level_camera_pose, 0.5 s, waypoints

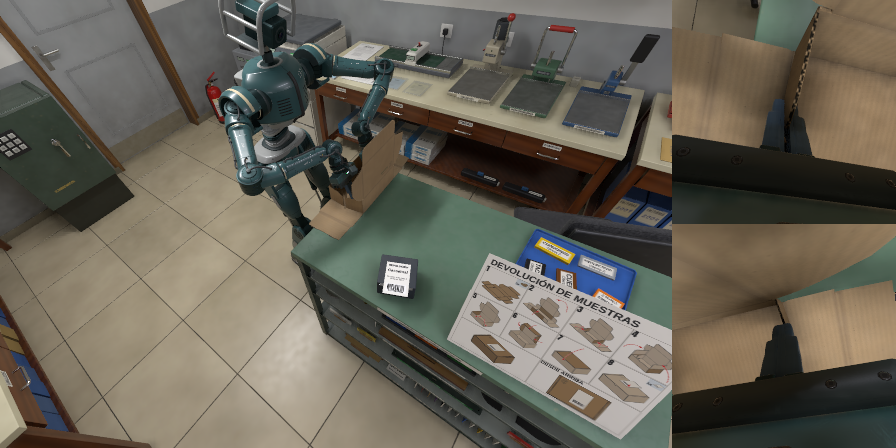R -18 850 851, 30 92 -23, -60 0 -80, 0. L 107 915 1067, 37 89 -28, -60 0 -80, 3. Base. Camera 1786, -8 76 64, 100 10 0
R496712463530592477440500420000 L527729517537589472440500420003 B500500500

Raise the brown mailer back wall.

R480709461547586482438518423028 L527731518537588471439499421000
